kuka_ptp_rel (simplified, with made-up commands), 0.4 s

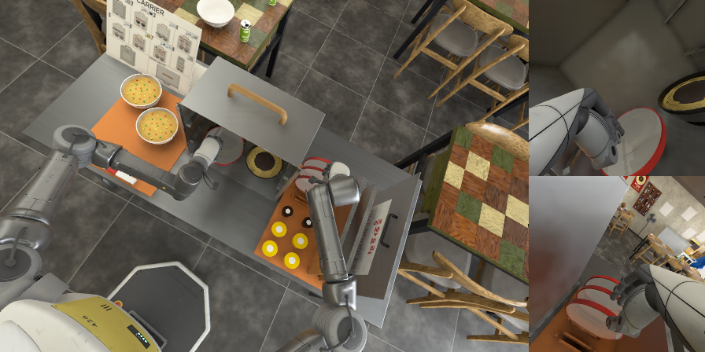R joints 72 45 -62 80 58 -63 41, 828 -194 211, 0 0 -100, 98 19 0, 28, tips 15 28 134, 26 73 136, 7 72 135, -11 43 71. L joints 52 48 -77 109 -6 -83 102, 704 194 114, 48 13 -87, -84 -22 -50, 0, tips 22 -48 87, 19 -50 134, 7 -47 80, -11 -44 71. Torso joints 749. Base. Camera 356 -91 1077, 36 8 -93, 60 -78 17

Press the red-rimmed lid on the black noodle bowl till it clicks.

R: PTP_REL {A1 -1.18, A2 -0.54, A3 -0.29, A4 -0.38, A5 -1.12, A6 1.08, A7 0.25}
R: GRIP(21.3)
R: SET_thumb({thumb_x 0.3, thumb_y 2.3, thumb_z 0.0})
R: SET_index({index_x -0.2, index_y -1.8, index_z 0.0})
R: SET_middle({middle_x 0.0, middle_y -1.0, middle_z 0.0})
R: SET_ring({ring_x 0.0, ring_y 1.1, ring_z 0.0})
L: PTP_REL {A1 -0.95, A2 -0.94, A3 -0.45, A4 -3.09, A5 -1.78, A6 2.08, A7 0.77}
